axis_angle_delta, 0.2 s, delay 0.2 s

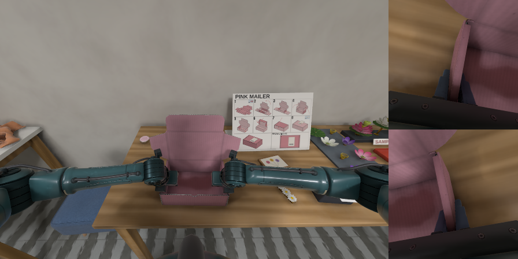R 464 -126 25, 45 -2 -90, -5 -100 0, 9. L 472 106 22, 42 -3 -91, -5 -100 0, 16. Base. Camera 113 -1 560, 80 -1 -59, -2 -100 0

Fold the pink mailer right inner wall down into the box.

right position: 0.0 -0.3 -1.4; rotation: -0.40 0.82 -0.41 1.2; gripper: 0.4
left position: 0.1 0.1 -0.9; rotation: 0.17 -0.98 0.05 0.7; gripper: 1.6
base: 0.0 0.0 0.0
